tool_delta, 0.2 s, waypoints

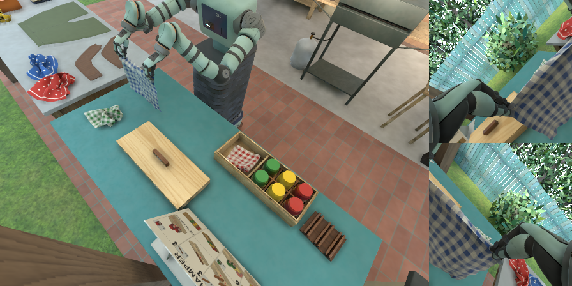R -398 603 888, -10 99 -11, -67 -15 -73, 0, tips 11 36 105, 21 40 105, 2 43 107. L -242 603 741, -10 99 -11, 67 14 73, 0, tips 14 -34 106, 22 -41 105, 4 -40 105. Base. Camera 1646, 6 83 55, 100 -7 0

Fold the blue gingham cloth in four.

R500500501500500500500t502518494i496492496m501493496 L499500501500500500500t500480493i495511496m500505497
